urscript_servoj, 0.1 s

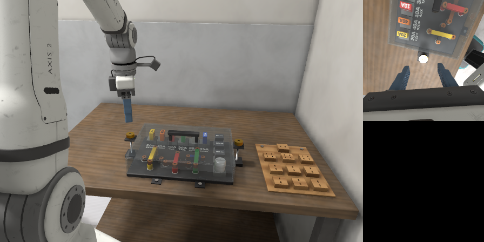R joints -21 11 118 -1 51 72, 456 149 147, 0 -1 -100, -77 -63 0, 60. Torso joints 469. Base. Camera -94 -317 458, 80 42 -43, 47 -88 1
servoj([-0.3644, 0.1868, 2.0622, -0.0109, 0.8942, 1.2565])
rq_move(116)
set_torso([0.469])
set_base([0.000, 0.000, 0.0000])

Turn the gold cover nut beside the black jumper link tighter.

servoj([-0.3644, 0.1260, 1.9883, -0.0099, 1.0314, 1.2547])
